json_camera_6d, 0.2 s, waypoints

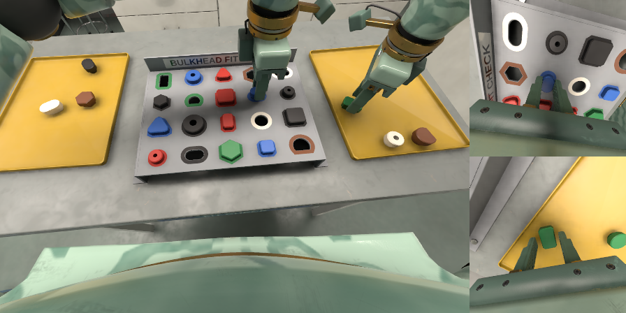R 272 -126 411, 0 40 92, 50 -79 35, 40. L 50 -140 382, -1 41 91, 8 91 -41, 21. Base. Head -2 66. Camera 358, 0 -41 -91
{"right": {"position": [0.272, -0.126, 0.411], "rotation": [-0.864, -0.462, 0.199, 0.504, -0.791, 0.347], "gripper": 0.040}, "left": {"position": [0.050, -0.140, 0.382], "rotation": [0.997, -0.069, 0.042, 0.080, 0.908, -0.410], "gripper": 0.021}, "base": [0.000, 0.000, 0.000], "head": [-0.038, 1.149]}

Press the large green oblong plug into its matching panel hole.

{"right": {"position": [0.272, -0.124, 0.417], "rotation": [-0.863, -0.464, 0.201, 0.505, -0.791, 0.345], "gripper": 0.040}, "left": {"position": [0.050, -0.135, 0.393], "rotation": [0.997, -0.069, 0.042, 0.080, 0.908, -0.410], "gripper": 0.000}, "base": [0.000, 0.000, 0.000], "head": [-0.038, 1.148]}
